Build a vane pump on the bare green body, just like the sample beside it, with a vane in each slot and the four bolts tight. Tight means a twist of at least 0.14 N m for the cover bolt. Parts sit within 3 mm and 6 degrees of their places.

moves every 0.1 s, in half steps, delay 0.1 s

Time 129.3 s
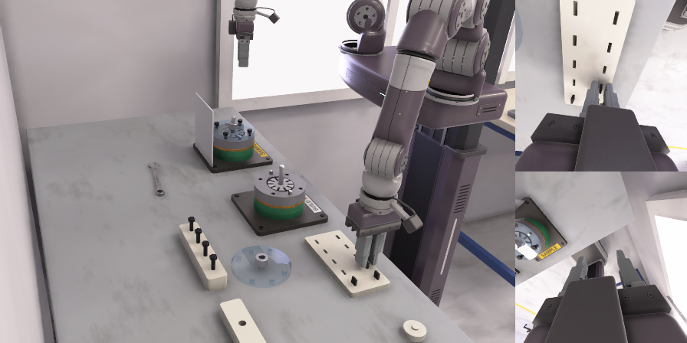C528 R495619649500600500492500600056e540509642 L564662467500600500591500541014e583543494

hold
hold
hold
hold
L502478500
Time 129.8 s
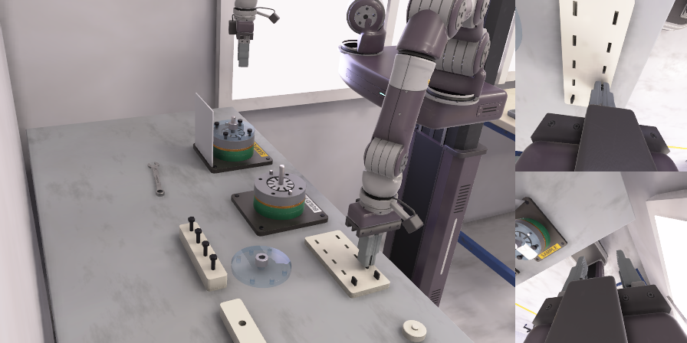C528 R495619649500600500492500600056e540509642 L564662467500600500591500541003e583543494

L499458504500498500500
L485450519500490500500
L469448535500478500500
L449450557500462500500
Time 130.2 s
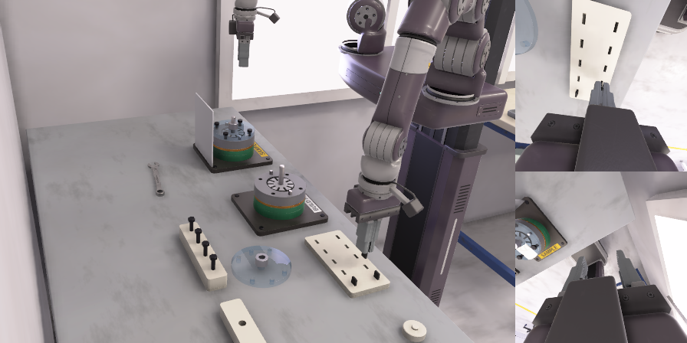C528 R495619649500600500492500600056e540509642 L561652470500600499587501548003e583535499

L431450576500448500500
L423450584502444502500
L421452586502442502500
L423452586502442502500
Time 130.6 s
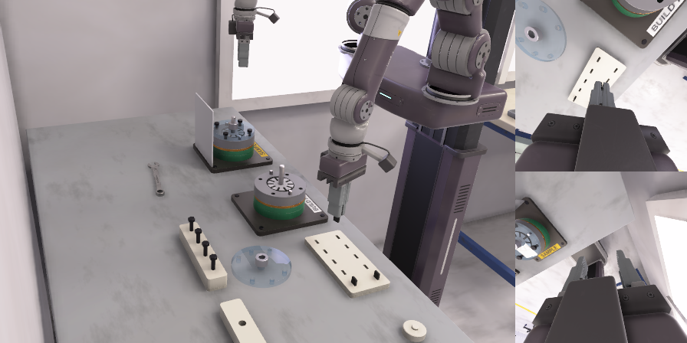C528 R495619649500600500492500600056e540509642 L547643485500600499566501576003e577529510

L423452586502444502500
L421452586502444502500
L421454584502442502500
L421460586502438502500
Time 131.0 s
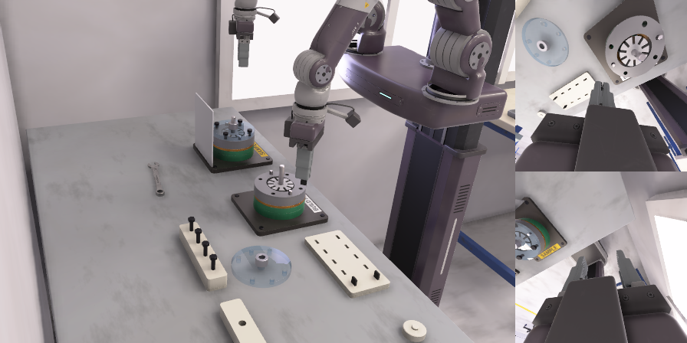C528 R495619649500600500492500600056e540509642 L531633503501600498528502596003e572523523

L426478581502438502500
L445524560502458502500
L467568536502482502500
L486574514
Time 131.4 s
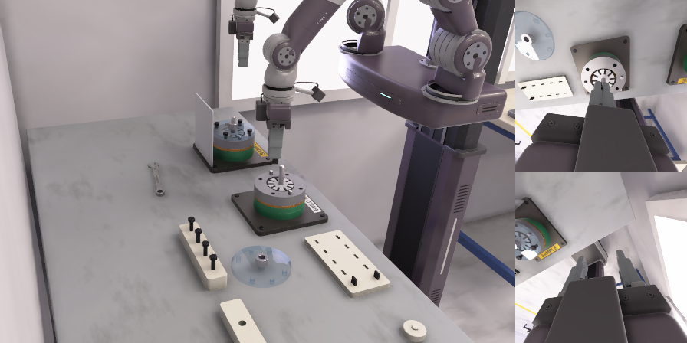C528 R495619650500600500492500600056e540509642 L517634518502600499492501600003e565525533

L498554502
L504528499
hold
hold
